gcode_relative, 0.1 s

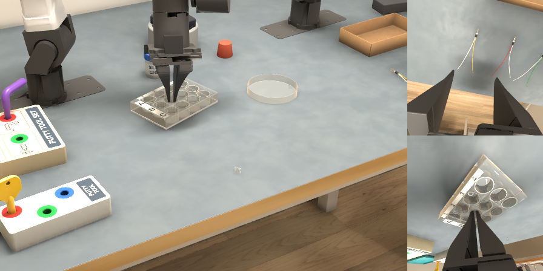R 214 -140 824, 27 -14 -95, 47 88 0, 5. L 398 295 912, -3 -1 -100, 4 100 -1, 75. Camera 1064 -676 1386, -69 49 -54, 57 82 2

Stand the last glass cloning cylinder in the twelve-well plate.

T1 G91 G1 X0.0 Y0.1 Z2.2 A0.3 B-0.2 C0.0 S5.5
